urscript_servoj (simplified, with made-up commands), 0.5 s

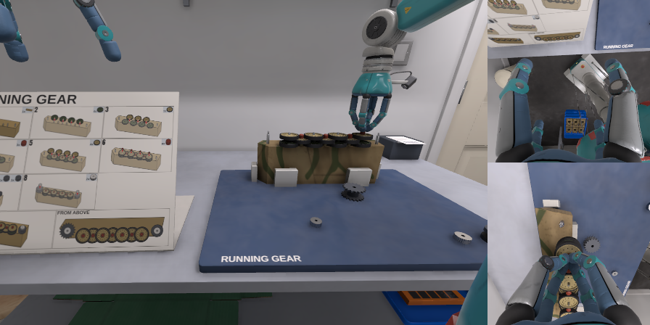R joints 4 116 -28 90 -61 68 76, 313 -646 978, 0 0 -100, -5 100 0, 1, tips 0 -7 124, 8 0 124, 0 7 124, -8 0 124. L joints 110 19 -71 75 -73 97 -10, 415 -51 1112, 0 0 -100, 0 -100 0, 126, tips 0 73 123, 73 0 123, 0 -73 123, -73 0 123. Torso joints 445. Base. Head -43 21. Camera 145 -63 1078, 68 -64 -36, -68 -73 0
right: servoj([0.0635, 2.0294, -0.4814, 1.5751, -1.0692, 1.1808, 1.3201])
right: rq_move(254)
right: set_thumb([0.000, -0.007, 0.124])
right: set_index([0.008, 0.000, 0.124])
right: set_middle([0.000, 0.007, 0.124])
right: set_ring([-0.008, 0.000, 0.124])
left: servoj([1.9127, 0.3331, -1.2308, 1.3053, -1.2761, 1.6843, -0.1722])
left: rq_move(0)
left: set_thumb([0.000, 0.073, 0.123])
left: set_index([0.073, 0.000, 0.123])
left: set_middle([0.000, -0.073, 0.123])
left: set_ring([-0.073, 0.000, 0.123])
set_torso([0.445])
set_base([0.000, 0.000, 0.0000])
set_head([-0.7490, 0.3657])

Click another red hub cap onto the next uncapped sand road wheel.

right: servoj([0.0726, 2.0564, -0.4864, 1.5726, -1.0415, 1.1926, 1.3066])
right: rq_move(211)
right: set_thumb([0.000, -0.018, 0.123])
right: set_index([0.018, 0.000, 0.123])
right: set_middle([0.000, 0.017, 0.123])
right: set_ring([-0.018, 0.000, 0.123])
